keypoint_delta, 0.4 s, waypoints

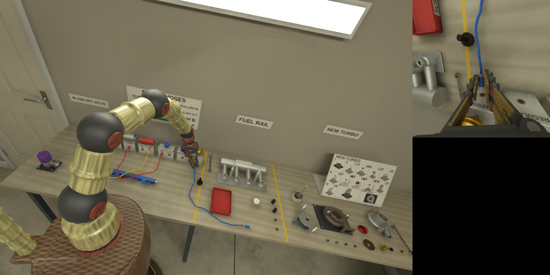R 71 958 847, 29 96 -3, -95 29 11, 13. Base. Camera 1867, 10 64 76, 99 -15 0

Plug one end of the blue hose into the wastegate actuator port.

R501506502487504502513496500 B500500500
